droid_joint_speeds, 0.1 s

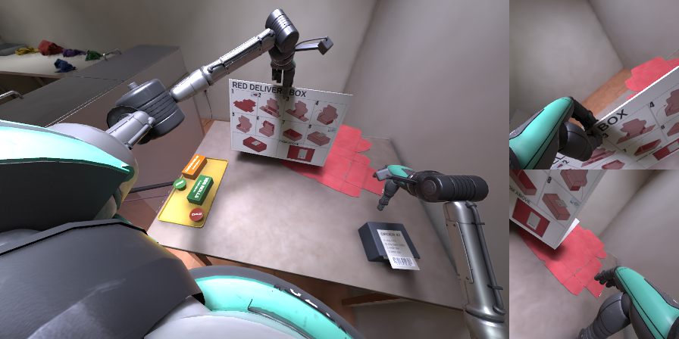R joints 18 21 -18 107 17 -75 14, 523 -161 1010, 9 2 -100, 98 18 9, 96, tips 15 -12 123, 21 106 124, 4 106 125, -13 107 122, -28 104 102. L joints 74 37 -57 80 43 -82 47, 638 226 1183, 5 1 -100, -97 -24 -5, 0, tips 15 -37 123, 23 -49 125, 6 -49 122, -10 -43 56, -22 -42 51. Torso joints 403. Base. Head 29 49. Camera 73 37 1459, 57 32 -76, 48 -88 -1

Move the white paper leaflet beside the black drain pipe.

[-0.01, 0.01, 0.01, 0.01, 0.00, 0.00, 0.00, 0.00, 0.000, 0.000, 0.000, 0.000, 0.000, 0.000, 0.000, 0.000, 0.000, 0.000, 0.000, 0.000, 0.000, 0.000, 0.000, -0.12, 0.38, 0.16, 0.10, 0.03, 0.02, -0.01, 1.00, 0.000, 0.000, 0.000, 0.000, 0.000, 0.000, 0.000, 0.000, 0.000, 0.000, 0.000, 0.000, 0.000, 0.000, 0.000, 0.000, 0.000, 0.000, 0.00, 0.00, 0.00]
